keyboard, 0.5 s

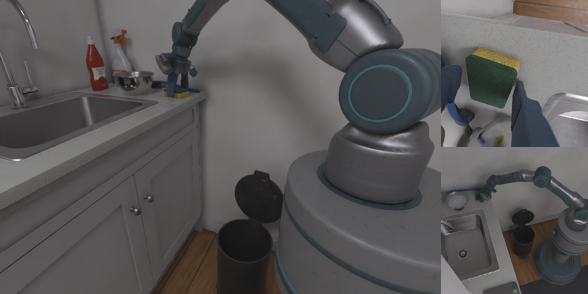R -212 224 994, -33 91 26, -51 6 -86, 80. Camera 1163, 0 43 90, 100 -1 0

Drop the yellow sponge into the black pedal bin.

> w1 x43
